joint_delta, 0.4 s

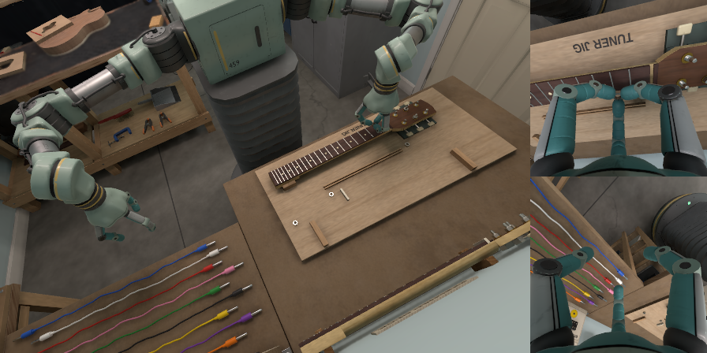R joints 92 77 -85 101 -129 119 52, 420 -483 164, 0 0 -100, -36 93 0, 80, tips 0 -48 147, 42 24 147, -42 24 147. L joints 68 58 -69 122 -140 120 130, 409 283 81, 0 0 -100, -34 94 0, 10, tips 0 12 132, 12 -7 132, -11 -7 132. Torso joints 396. Base. Camera 825 -177 739, -53 9 -84, 41 90 -16

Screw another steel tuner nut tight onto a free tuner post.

R500499500499500500500499t500500500i500500500m500500500 L407629604457520473744497t500499499i498501499m502502499 B500500500
